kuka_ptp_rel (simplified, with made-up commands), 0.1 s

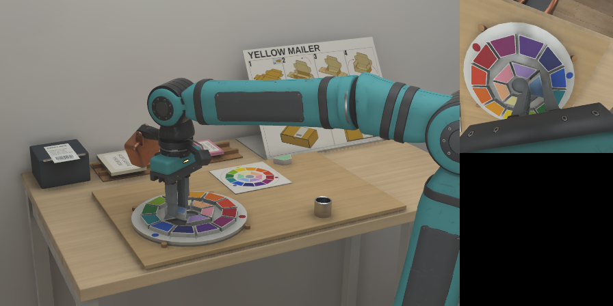R joints -57 -13 110 0 82 7, 312 391 56, 0 0 -100, -77 64 0, 24. Camera -981 401 667, 93 -8 -36, -9 -100 0

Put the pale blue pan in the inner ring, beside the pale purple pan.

PTP_REL {A1 -0.02, A2 0.04, A3 0.40, A4 0.00, A5 -0.44, A6 0.02}
GRIP(0.0)
